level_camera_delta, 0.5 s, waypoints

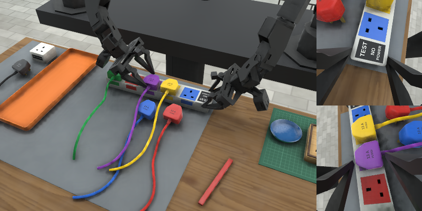R -48 565 707, 59 78 -22, -37 2 -93, 60. L 133 591 635, -55 80 23, 39 0 92, 60. Camera 1384, -2 70 72, 100 2 0

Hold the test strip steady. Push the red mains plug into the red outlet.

R464477518500500502506 L502494499501500499506
